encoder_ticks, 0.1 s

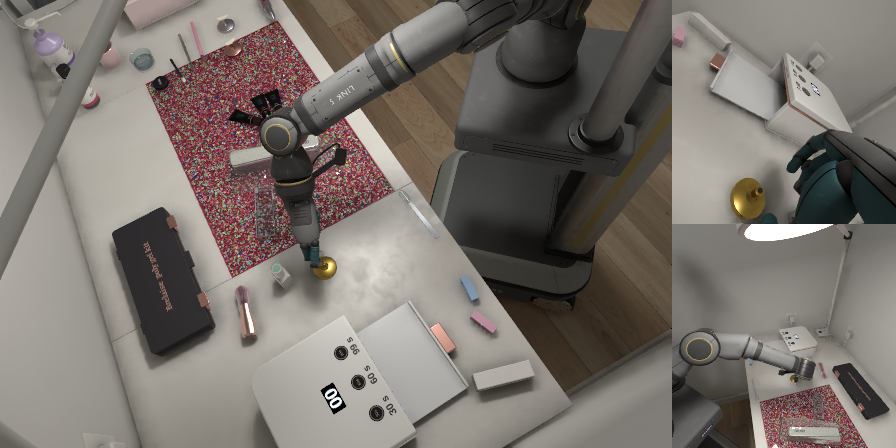R joints -68 57 -36 69 -103 -65 82, 352 477 813, -5 4 -100, -32 95 5, 29, tips 13 10 91, 13 67 92, 5 37 63. Torso joints 464. Camera 114 765 1602, 25 -38 -89, -94 -30 -14
1276,2692,1643,2837,881,1314,2985,29,13,10,91,13,67,92,5,37,63,464

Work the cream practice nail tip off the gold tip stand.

1300,2699,1658,2854,935,1314,3057,26,13,13,90,13,65,91,5,36,63,464
